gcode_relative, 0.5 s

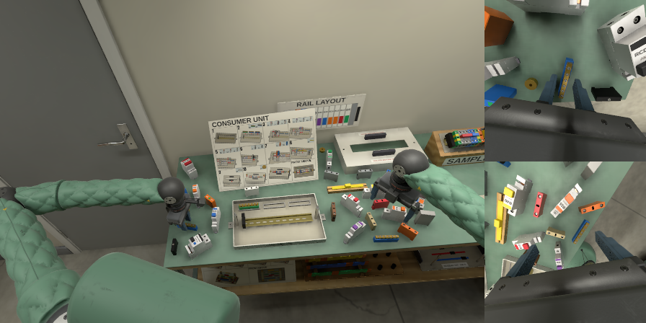R 620 -484 133, 0 0 -100, -64 -77 0, 110. L 529 225 36, 0 0 -100, -100 6 0, 32. Camera 9 -181 992, 65 19 -73, 18 -98 -10

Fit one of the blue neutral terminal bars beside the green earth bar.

T2 G91 G1 X0.6 Y0.5 Z-11.5 A0.1 B0.2 C0.0 S0.0
